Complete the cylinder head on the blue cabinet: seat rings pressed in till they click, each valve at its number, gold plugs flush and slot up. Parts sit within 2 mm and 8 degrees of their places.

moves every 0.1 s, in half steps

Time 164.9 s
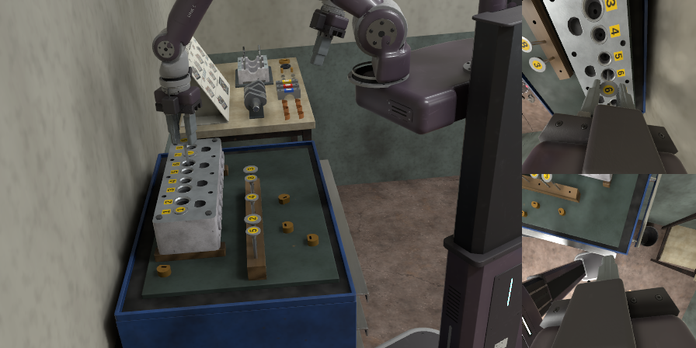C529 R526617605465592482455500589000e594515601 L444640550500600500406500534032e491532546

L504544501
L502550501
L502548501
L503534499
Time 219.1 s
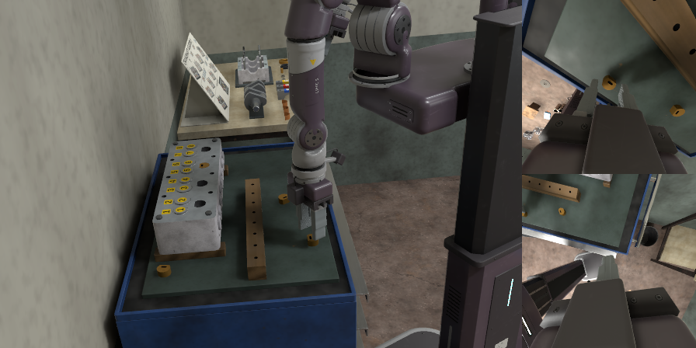C529 R527617605465592482455500589000e595516600 L514672496501600499447501585040e521546505

L502518501
L504522501
L502518501
L502512501
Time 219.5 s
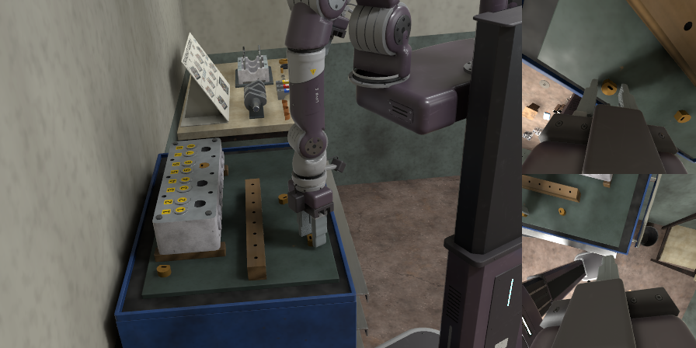C529 R527617605465592482455500589000e595516600 L514677496501600499447501585040e521550505

L502504501
L502500501
L502498501500498500460
hold
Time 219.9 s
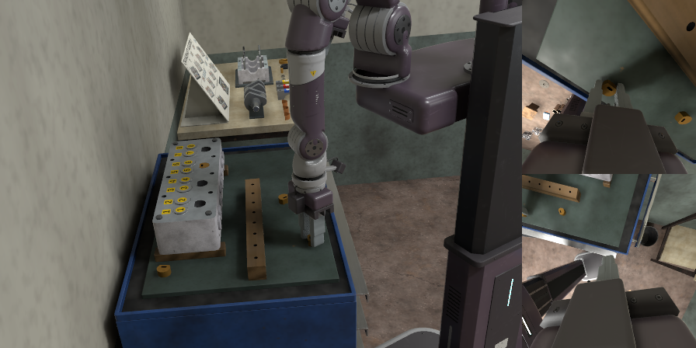C529 R527617605465592482455500589000e595516600 L514678496501600499447501585026e521551505

L502498501500500500500
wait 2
L501488503
L497474503
L483458511
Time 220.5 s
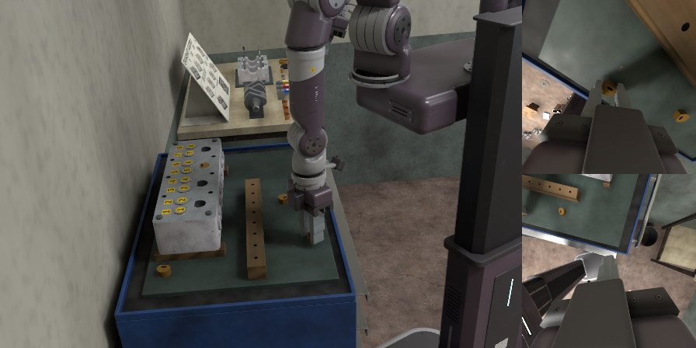C529 R527617605465592482455500589000e595516600 L513675496501600499447501585026e521548505

L466444518
L446438528
L430440537
L422446541
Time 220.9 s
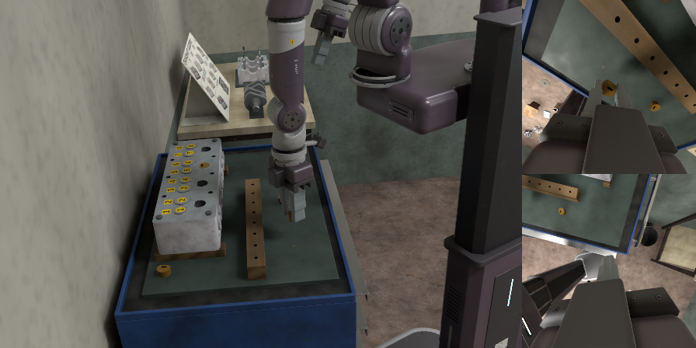C529 R527617605465592482455500589000e595516600 L503663501501600498447502585026e513537510

Re500502500 L419450544501500503500e442456533
L419456544
L415458545
L412464546504498501500
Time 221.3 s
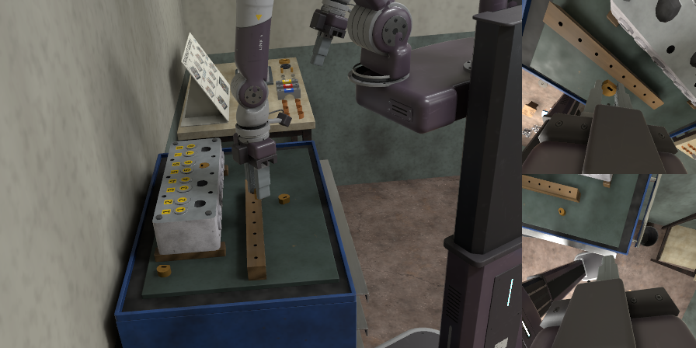C529 R526617605465592482455500589000e595516600 L487654509501600498447502585026e504529519

L410468545
L408478546
L408488544
L416496541
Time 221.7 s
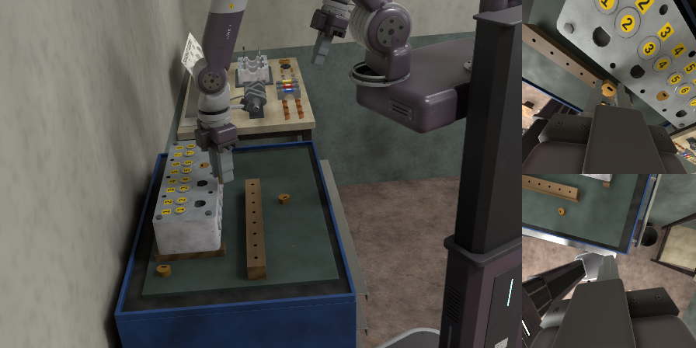C529 R527617605465592482455500589000e595516600 L468649518501600499446501584026e498530527

L431502535501500503500
L456510523
L480514510
L495510502
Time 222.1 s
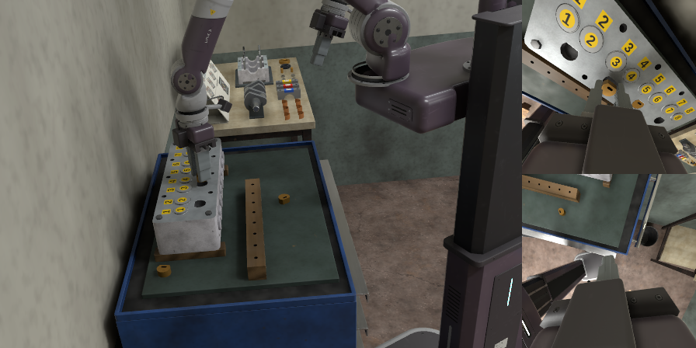C529 R526617605465592482455500589000e595516600 L455651525501600500446501584026e493535531

hold
hold
hold
hold
L503500499
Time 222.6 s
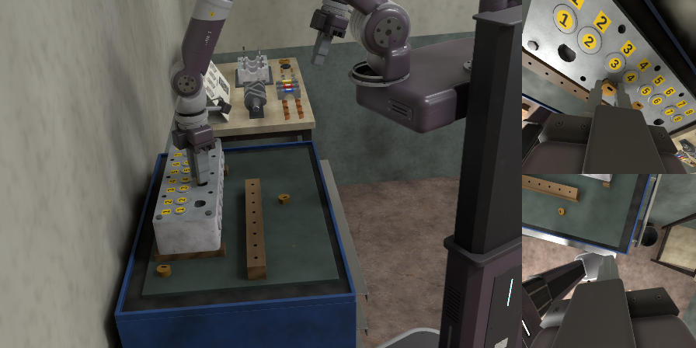C529 R526617605465592482455500589000e595516600 L454651525500600500446500584026e492535531

L503504499
L504508499502498501500
L504510499
L503512499
